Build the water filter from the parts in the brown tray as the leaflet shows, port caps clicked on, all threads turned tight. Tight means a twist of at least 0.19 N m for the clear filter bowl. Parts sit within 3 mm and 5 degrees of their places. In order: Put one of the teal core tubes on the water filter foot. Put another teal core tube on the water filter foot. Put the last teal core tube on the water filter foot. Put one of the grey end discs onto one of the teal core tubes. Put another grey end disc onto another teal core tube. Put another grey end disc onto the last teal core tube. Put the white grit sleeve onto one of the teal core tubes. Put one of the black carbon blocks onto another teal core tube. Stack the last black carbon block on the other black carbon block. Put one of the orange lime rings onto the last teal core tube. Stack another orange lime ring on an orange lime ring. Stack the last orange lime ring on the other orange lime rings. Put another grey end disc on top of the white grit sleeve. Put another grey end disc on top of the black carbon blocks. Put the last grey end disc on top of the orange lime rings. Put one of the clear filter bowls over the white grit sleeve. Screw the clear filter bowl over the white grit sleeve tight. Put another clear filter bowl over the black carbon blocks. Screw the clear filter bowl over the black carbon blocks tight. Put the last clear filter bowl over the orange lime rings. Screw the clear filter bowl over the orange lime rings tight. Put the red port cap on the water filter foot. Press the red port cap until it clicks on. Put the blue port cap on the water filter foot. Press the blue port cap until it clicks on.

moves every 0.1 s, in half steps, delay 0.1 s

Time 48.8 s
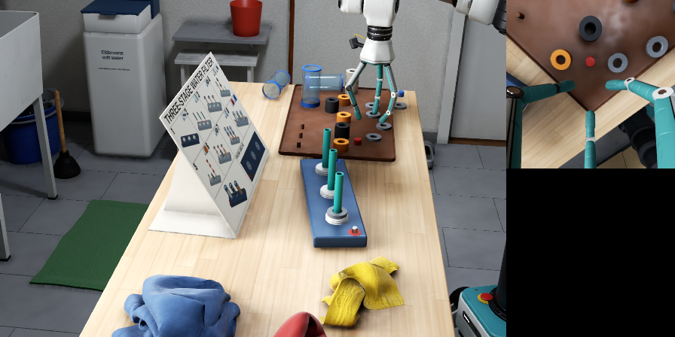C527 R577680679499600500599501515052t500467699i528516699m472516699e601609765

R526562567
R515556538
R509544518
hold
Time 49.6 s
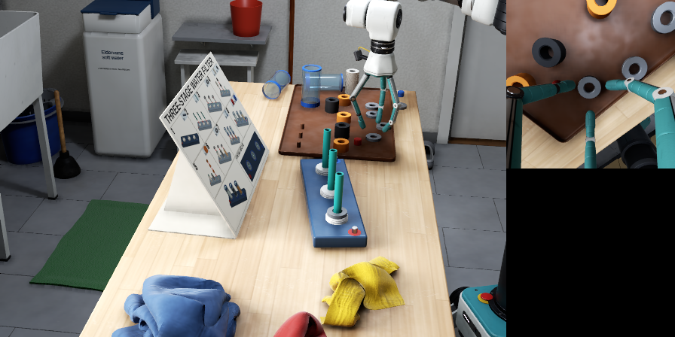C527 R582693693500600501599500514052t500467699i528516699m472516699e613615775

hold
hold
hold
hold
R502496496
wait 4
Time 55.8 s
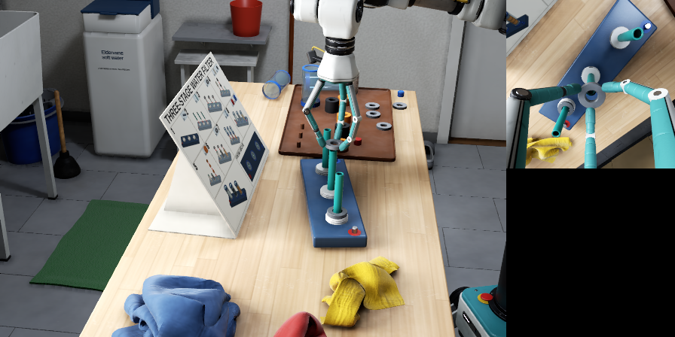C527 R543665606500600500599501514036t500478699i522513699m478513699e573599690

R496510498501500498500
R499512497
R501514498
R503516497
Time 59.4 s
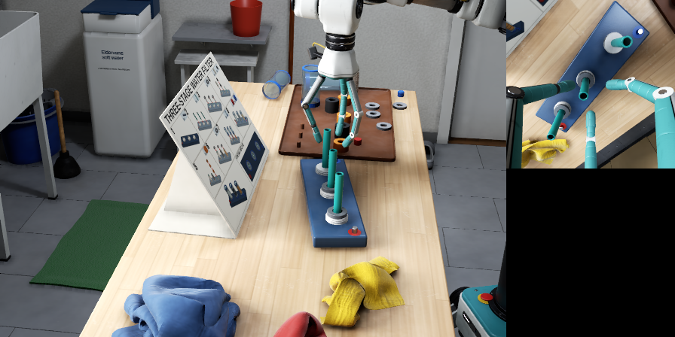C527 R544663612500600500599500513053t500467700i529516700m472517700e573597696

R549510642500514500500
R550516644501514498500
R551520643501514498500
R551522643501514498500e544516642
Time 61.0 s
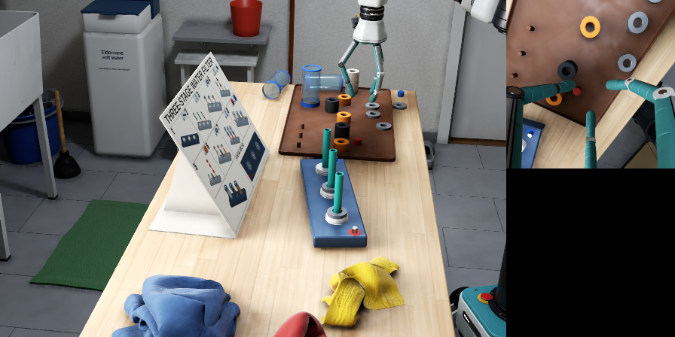C527 R575673699500600499598500482053t500467700i529516700m472517700e617610777

R551532638502514501500
R546546629502512501500
R542560614502510501500
R531570585
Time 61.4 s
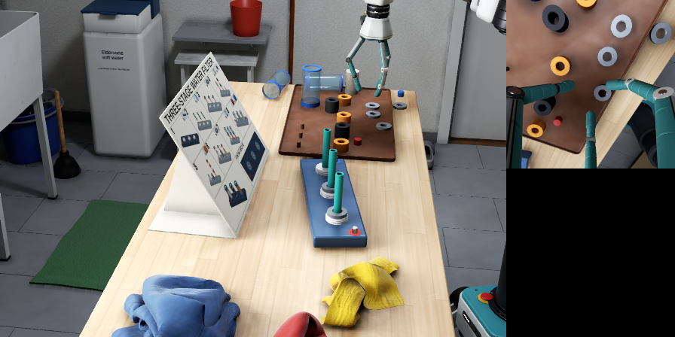C527 R583678721500600499597500475053t500467700i529516700m472517700e640616788

R520572556501504498500
R513562530
R508548512
R505528504
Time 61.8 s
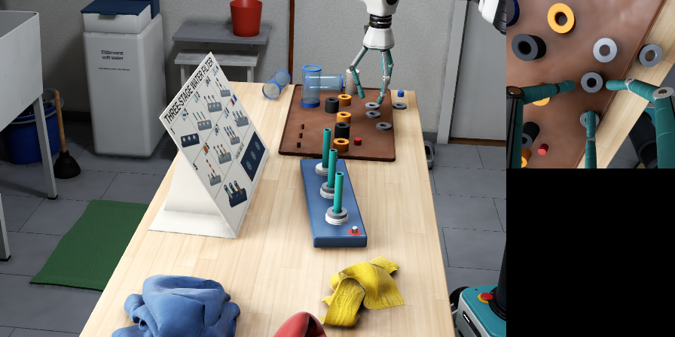C527 R587689732501600500596499473053t500467700i529516700m472517700e653619791

hold
hold
hold
hold
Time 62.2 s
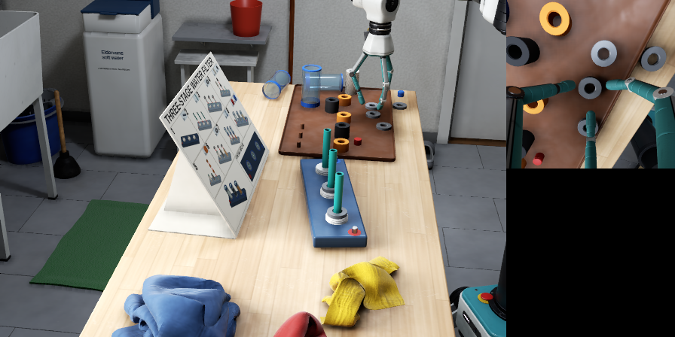C527 R587693733501600500596499472053t500467700i529516700m472517700e654619791

R502508496501500503500e506508501
R502518496
R502532496
R502540496
R502536496
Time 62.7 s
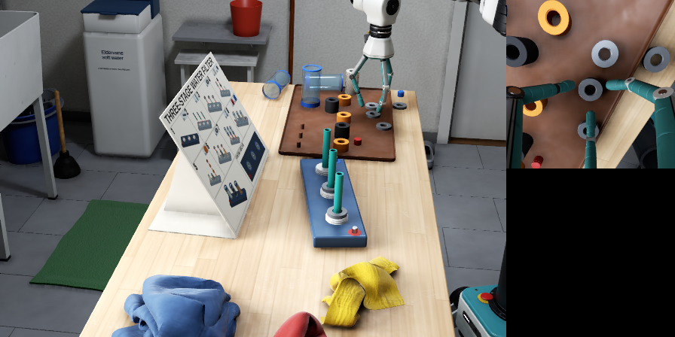C527 R587696733500600500596500472053t500467700i529516700m472517700e654620791

R501530498
hold
hold
hold
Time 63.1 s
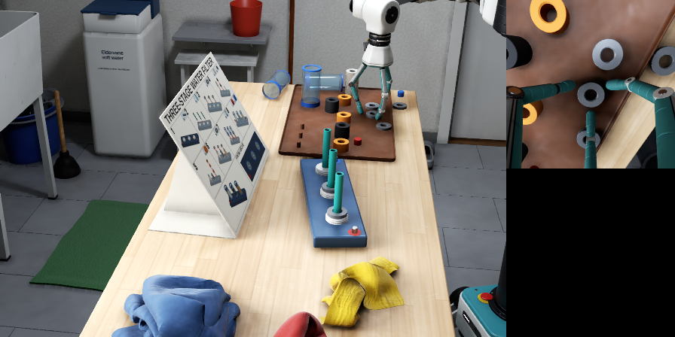C527 R587701733500600500596500472053t500467700i529516700m472517700e654620791

hold
Rt500505500i496498500m504497500
hold
Rt500505500i496498500m504497500
Rt500505500i496498500m504497500
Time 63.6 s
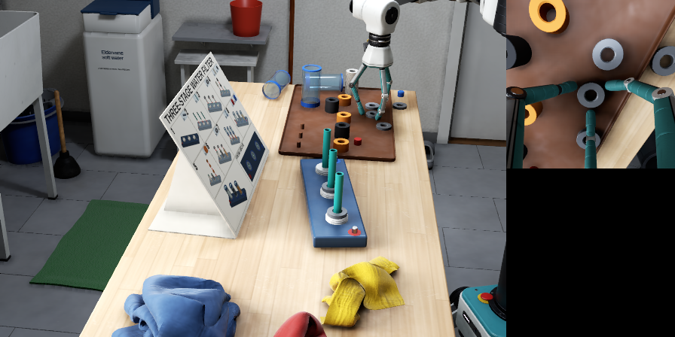C527 R587701733500600500596500472047t500471700i526515699m474515699e654620791

Rt500505500i496498500m504498500
Rt500505500i496498500m504498500
Rt500501500i500499500m504498500
Rt500504499i496497499m504497499
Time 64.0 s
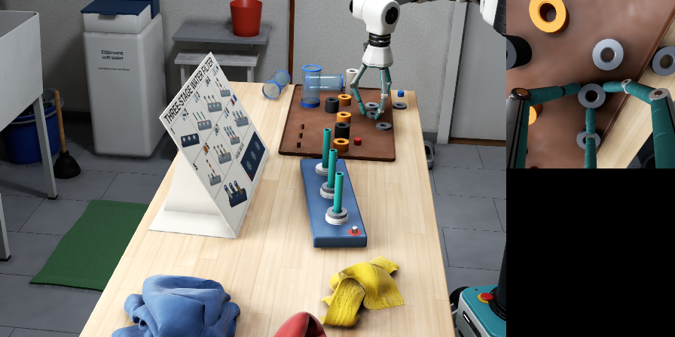C527 R587701733500600500596500472039t500476700i524514700m477513700e654620791

Rt500507497i491494497m509494497
hold
R503492499i491495498m508495498
R502478496t500506499
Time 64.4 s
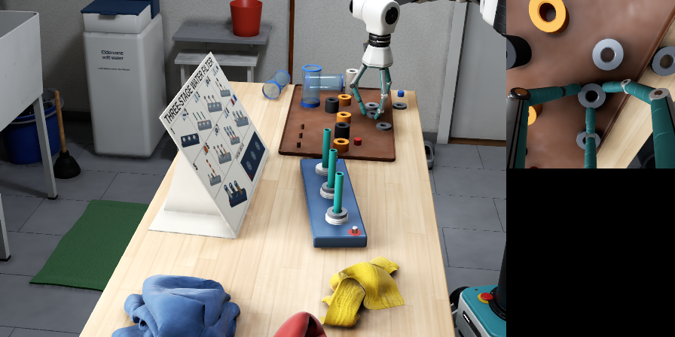C527 R587701733500600500596500472037t500477699i523513699m478513699e654620791

R497458488
R491438472
R481428445
R468426417e407480477
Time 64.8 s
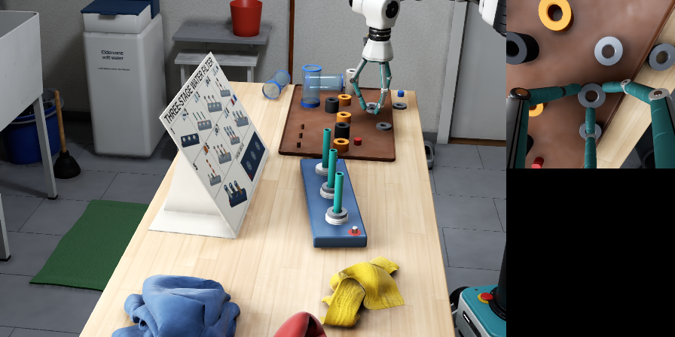C527 R586695731499600500596501472037t500477699i523513699m478513699e653620791

R458432390e376472467
R450438375e358464450
R447446367e356458440
R446448365e359460428
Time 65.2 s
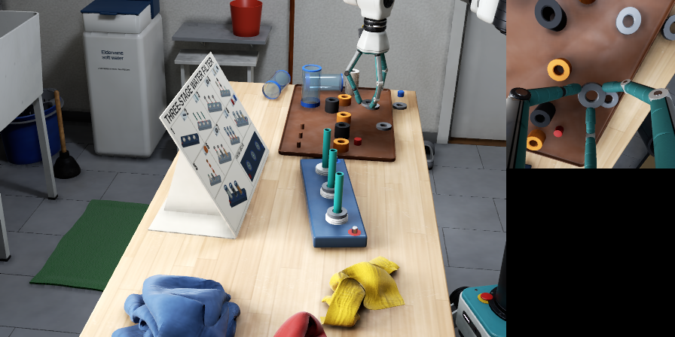C527 R579685715500600500596500472037t500477699i523513699m478513699e635616787

R447448363e367458421
R449448364
R447450363
R447450363
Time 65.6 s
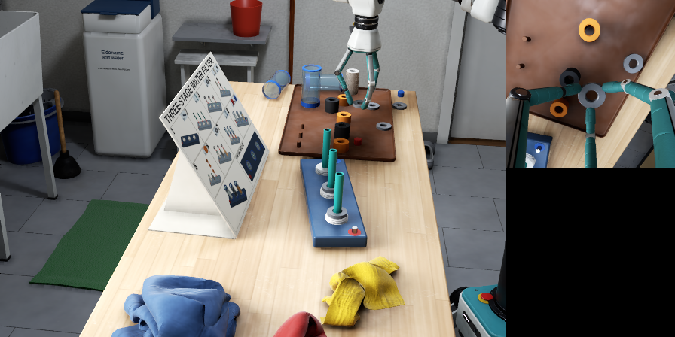C527 R570678695500600501596500472037t500477699i523513699m478513699e613610775

R447452363
R449450364e410462390
R449450364
R449450364
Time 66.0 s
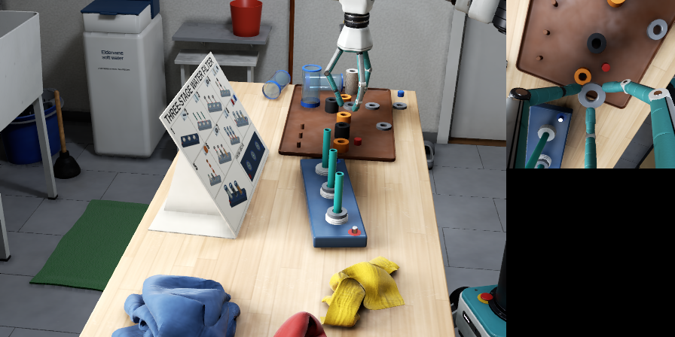C527 R561671674500600501596500472037t500477699i523513699m478513699e595604758

R447450363
R447452363
R448454366
R451460369
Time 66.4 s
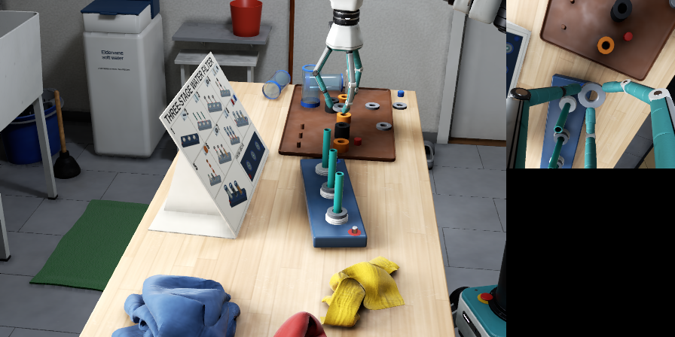C527 R552663654500600501596500472037t500477699i523513699m478513699e583598739

R455478382
R465504404
R476522434
R486532463
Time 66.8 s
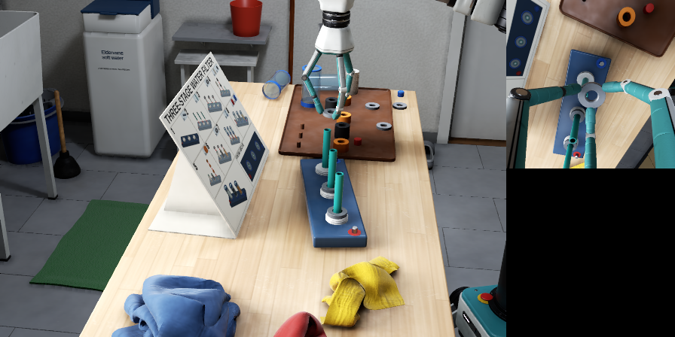C527 R544661637500600501596500472037t500477699i523513699m478513699e576596720

R495526482
hold
R502506496
hold
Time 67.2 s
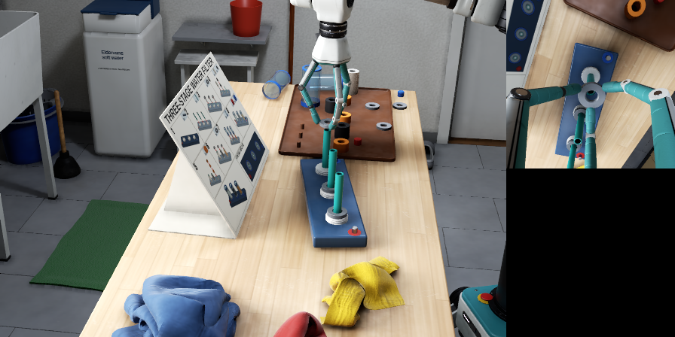C527 R543665633500600500596500472037t500477699i523513699m478513699e575598716

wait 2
R502502501
R500506500
R500512500
R500514500
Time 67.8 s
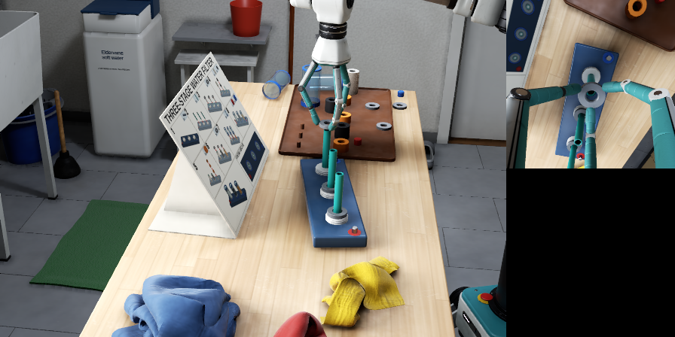C527 R542665634500600500596500472037t500477699i523513699m478513699e575598716

R503514499
R503514499
R503516499
R503522499
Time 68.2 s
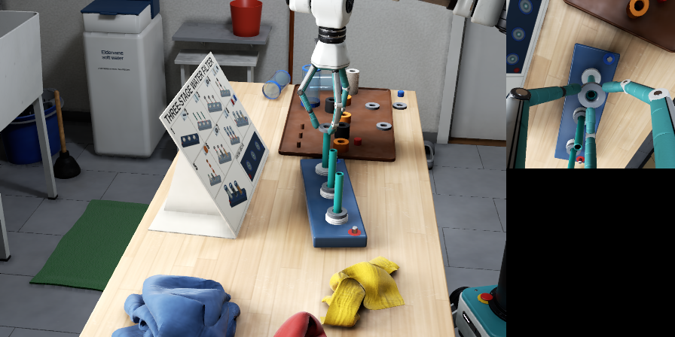C527 R542668634500600500596500472037t500477699i523513699m478513699e575600716

R503534499i491496498m509495498
R503546497
R503560497e496524500
R502570496
